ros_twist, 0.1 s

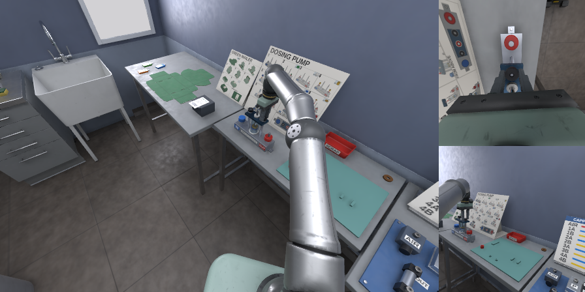R 752 124 168, 0 0 -100, -83 56 0, 29. Base. Camera 9 169 730, 65 17 -74, 25 -97 0

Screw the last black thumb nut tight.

twist: {linear: {x: 0.000, y: 0.000, z: 0.000}, angular: {x: 0.00, y: 0.00, z: 0.00}}
gripper: {position: 0.000}
cmd_vel: {linear: {x: 0.000, y: 0.000}, angular: {z: 0.00}}
